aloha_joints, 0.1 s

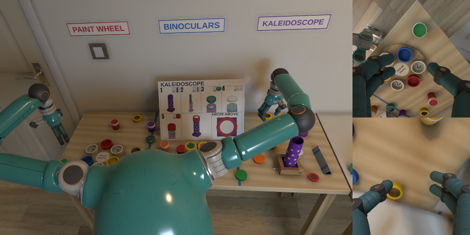R joints 100 116 -77 84 109 -81 -110, 438 -608 101, 5 0 -100, -22 98 -1, 58, tips 0 -38 146, 12 37 147, -12 37 147. L joints 148 110 -92 121 -66 103 72, 390 360 205, -1 0 -100, 88 48 0, 50, tips 0 34 145, 12 -33 146, -12 -33 147. Torso joints 318. Base. Camera -467 -78 984, 74 -6 -67, -14 -99 -7
[2.578, 1.914, -1.608, 2.109, -1.150, 1.790, 1.254, 0.40, 0.000, 0.034, 0.145, 0.012, -0.033, 0.146, -0.012, -0.033, 0.147, 1.737, 2.016, -1.347, 1.466, 1.903, -1.414, -1.916, 0.46, 0.000, -0.038, 0.146, 0.012, 0.037, 0.147, -0.012, 0.037, 0.147, 0.318, 0.000, 0.000, 0.000]

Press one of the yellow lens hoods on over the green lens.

[2.578, 1.914, -1.608, 2.109, -1.150, 1.790, 1.254, 0.40, 0.000, 0.033, 0.145, 0.012, -0.033, 0.146, -0.012, -0.033, 0.147, 1.731, 1.844, -1.323, 1.205, 1.862, -1.445, -1.949, 0.46, 0.000, -0.038, 0.146, 0.012, 0.037, 0.147, -0.012, 0.037, 0.147, 0.318, 0.000, 0.000, 0.000]
